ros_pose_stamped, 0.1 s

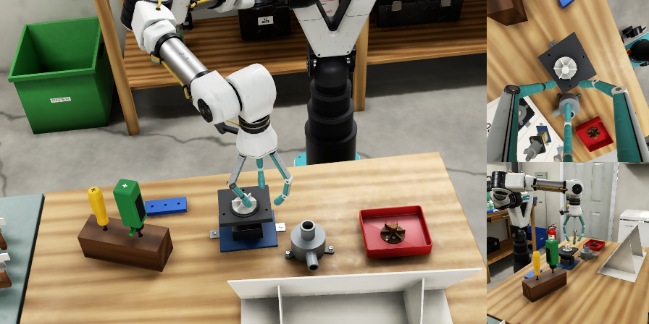R 614 -229 135, -1 1 -100, -49 87 2, 54, tips 0 -34 200, 28 16 200, -29 17 200. Camera 1637 -219 1198, -73 -3 -68, 4 100 -8
pose: {position: {x: 0.6144, y: -0.2293, z: 0.1347}, orientation: {x: 0.255, y: -0.967, z: -0.007, w: 0.005}}
gripper: {position: 0.0539}
thumb: {thumb_x: 0.0000, thumb_y: -0.0342, thumb_z: 0.1997}
index: {index_x: 0.0284, index_y: 0.0161, index_z: 0.1997}
middle: {middle_x: -0.0288, middle_y: 0.0166, middle_z: 0.1996}

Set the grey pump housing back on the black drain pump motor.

pose: {position: {x: 0.6400, y: -0.1761, z: 0.1127}, orientation: {x: 0.271, y: -0.962, z: -0.004, w: 0.004}}
gripper: {position: 0.0836}
thumb: {thumb_x: 0.0000, thumb_y: -0.0502, thumb_z: 0.1997}
index: {index_x: 0.0434, index_y: 0.0251, index_z: 0.1997}
middle: {middle_x: -0.0438, middle_y: 0.0256, middle_z: 0.1996}
